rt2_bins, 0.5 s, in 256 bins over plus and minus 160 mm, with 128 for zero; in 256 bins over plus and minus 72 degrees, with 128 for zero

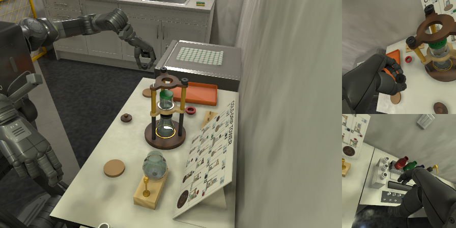R 398 -268 343, 0 0 -100, 94 -34 0, 69, tips 16 5 124, 21 90 125, 4 89 125, -10 40 66, -21 39 60. L 413 395 294, 1 -2 -100, -91 -41 0, 21, tips 15 -29 126, 23 -67 124, 3 -64 123, -10 -40 66, -22 -39 60. Base. Camera 754 -564 803, -17 78 -61, 97 24 4

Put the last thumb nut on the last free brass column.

0 129 127 128 128 128 128 71 128 128 128 128 128 128 128 128 128 128 128 128 128 128 128 165 50 157 128 128 131 238 128 128 128 128 128 128 128 128 128 128 128 128 128 128 128 128 128 128
